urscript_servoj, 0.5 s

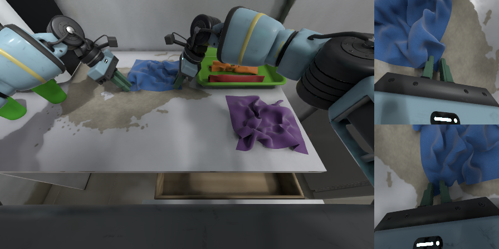R joints 129 7 -99 55 -63 64 -48, 654 42 138, 0 47 -88, 100 0 0, 16. L joints 114 41 -71 72 -78 83 -61, 639 232 138, 0 -47 -88, -100 -1 0, 16. Torso joints 238. Base. Head 0 57. Camera 233 0 496, 54 0 -84, 0 -100 0
servoj([2.2451, 0.1181, -1.7219, 0.9591, -1.1077, 1.1183, -0.8381]) # right
rq_move(218) # right
servoj([1.9843, 0.7202, -1.2369, 1.2618, -1.3689, 1.4481, -1.0671]) # left
rq_move(218) # left
set_torso([0.238])
set_base([0.000, 0.000, 0.0000])
set_head([-0.0019, 1.0011])

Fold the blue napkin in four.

servoj([2.2357, 0.0954, -1.7176, 0.9058, -1.1021, 1.1359, -0.8655]) # right
rq_move(238) # right
servoj([1.9864, 0.7030, -1.2406, 1.2312, -1.3685, 1.4587, -1.0783]) # left
rq_move(238) # left
set_head([-0.0041, 0.9991])
